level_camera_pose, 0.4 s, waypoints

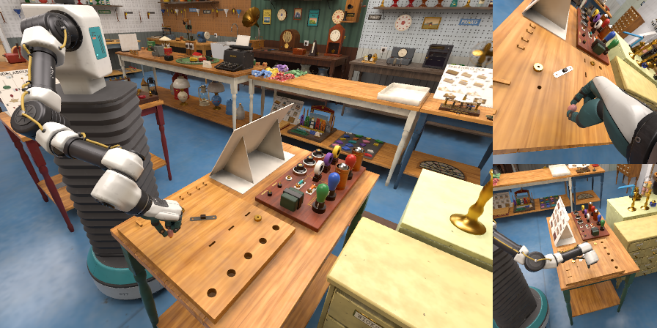R -212 543 524, 0 100 0, 85 0 52, 4, tips 15 33 124, 16 59 126, 7 45 63, -10 42 56, -22 41 51. Base. Camera 597, 1 51 86, 100 -1 0
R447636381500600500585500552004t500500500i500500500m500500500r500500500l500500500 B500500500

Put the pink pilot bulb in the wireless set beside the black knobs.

R447636381500600500585500552000t502512496i502488496r500501499l501499501 B501499505
